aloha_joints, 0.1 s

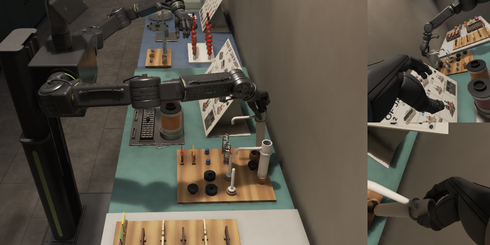R joints 103 18 -117 42 130 -41 -63, 757 -146 221, 43 -19 -88, 41 91 0, 25, tips 13 20 104, 20 59 105, 5 56 105, -8 35 48, -18 35 43. L joints 83 75 -59 93 133 -75 -34, 477 298 335, 0 -39 -92, -51 79 -34, 54, tips 13 -6 105, 20 -73 105, 6 -73 105, -8 -34 55, -18 -33 50. Torso joints 680. Base. Camera 475 -1217 957, 0 81 -58, 100 -1 -1
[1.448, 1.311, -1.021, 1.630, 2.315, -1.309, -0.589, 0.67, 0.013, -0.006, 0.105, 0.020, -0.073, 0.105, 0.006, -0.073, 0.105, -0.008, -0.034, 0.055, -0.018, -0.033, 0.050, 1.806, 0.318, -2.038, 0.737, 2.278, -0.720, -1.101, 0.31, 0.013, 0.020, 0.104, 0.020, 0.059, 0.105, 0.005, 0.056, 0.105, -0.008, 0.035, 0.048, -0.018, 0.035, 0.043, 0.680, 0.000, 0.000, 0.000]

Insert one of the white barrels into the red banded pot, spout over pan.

[1.447, 1.313, -1.021, 1.632, 2.316, -1.308, -0.589, 0.67, 0.013, -0.006, 0.105, 0.020, -0.073, 0.105, 0.006, -0.073, 0.105, -0.008, -0.034, 0.055, -0.018, -0.033, 0.049, 1.907, 0.360, -2.122, 0.934, 2.214, -0.648, -0.913, 0.12, 0.015, 0.045, 0.096, 0.018, 0.044, 0.101, 0.005, 0.044, 0.100, -0.008, 0.035, 0.048, -0.018, 0.035, 0.043, 0.680, 0.000, 0.000, 0.000]
